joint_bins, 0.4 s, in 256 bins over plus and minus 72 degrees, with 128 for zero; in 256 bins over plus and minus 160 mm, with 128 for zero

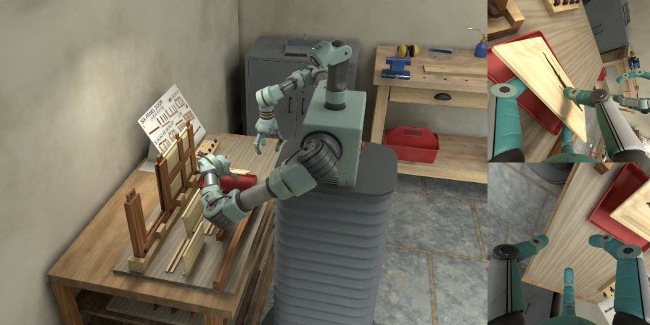R joints 69 77 -83 134 108 -101 88, 325 -352 976, 0 0 -100, 100 1 0, 72, tips 0 -44 147, 38 22 146, -38 22 147. L joints 52 7 -73 83 -115 50 -43, 468 -213 940, 1 -83 -55, 4 -55 83, 56, tips 0 -2 141, 43 -31 147, -43 -30 147. Torso joints 462. Base. Camera -71 1362 2012, 24 -81 -53, -96 -27 -3

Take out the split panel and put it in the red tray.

128 128 128 128 128 128 128 128 128 128 128 128 128 128 128 128 128 127 126 128 124 132 126 121 100 128 128 128 128 128 128 128 128 128 128 128 128 128
